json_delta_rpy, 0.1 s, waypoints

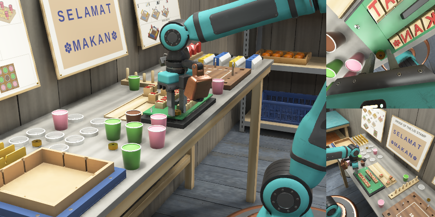R 390 23 49, 0 -1 -100, -46 -89 0, 33. Camera -34 1165 455, 36 -88 -31, -93 -38 -1

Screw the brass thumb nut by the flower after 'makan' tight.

{"arm": {"position": {"x": 0.6, "y": -0.2, "z": 0.2}, "rotation": {"roll": 0.1, "pitch": 0.0, "yaw": 9.0}, "grip": 0.13}}
